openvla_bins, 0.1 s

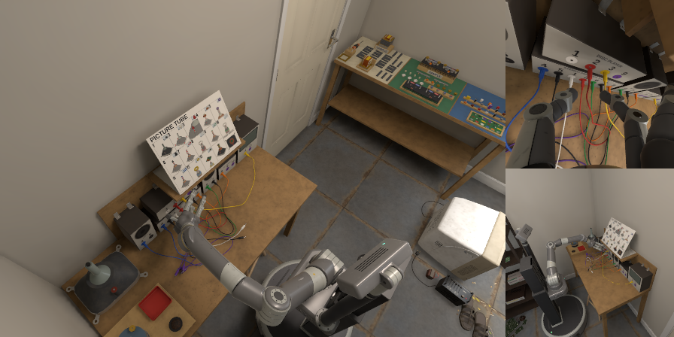R -332 221 1420, -32 -20 92, 58 -82 2, 40, tips 0 -35 181, 30 125 157, 0 29 182, -30 124 157. Camera 1460, 7 -59 -81

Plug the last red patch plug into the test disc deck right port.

127 127 128 128 128 128 33 128 130 127 128 128 128 128 126 128 128 128 128
